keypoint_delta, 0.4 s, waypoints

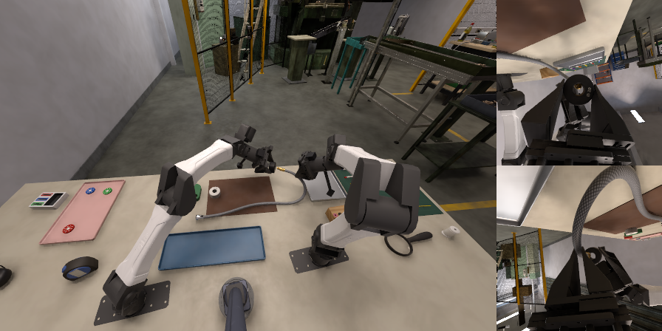R 216 554 491, -65 62 44, -55 2 -84, 10. L 99 549 536, 87 48 -5, 27 -40 88, 50. Camera 1468, 0 71 71, 100 0 0

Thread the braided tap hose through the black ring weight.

R500499502494499494505499511 L498503500494512492499502509
